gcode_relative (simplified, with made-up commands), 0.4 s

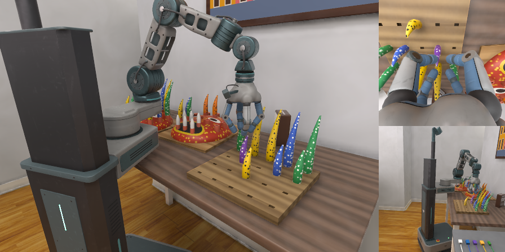R 185 -411 942, 0 0 -100, 94 34 1, 34, tips 0 -26 157, 27 0 157, 0 27 157, -27 0 157. Base. Camera -567 -506 1203, 88 34 -32, 35 -94 -3

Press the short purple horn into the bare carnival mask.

G91 G1 X-10.4 Y-6.5 Z-55.7 A0.0 B0.2 C-0.3 S33.7
